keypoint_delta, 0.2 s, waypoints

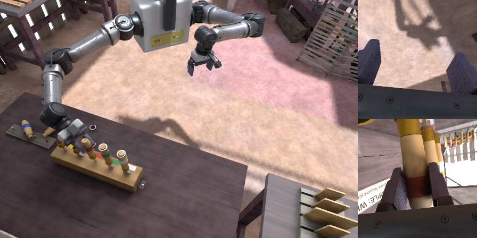R -310 780 455, 71 51 -48, 57 -1 82, 32. L 145 707 860, 0 100 0, -89 0 -45, 94. Base. Camera 983, 5 79 61, 100 -6 0

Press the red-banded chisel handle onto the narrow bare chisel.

R503492499514505528478506476 L500500501499500500499500500 B500500500
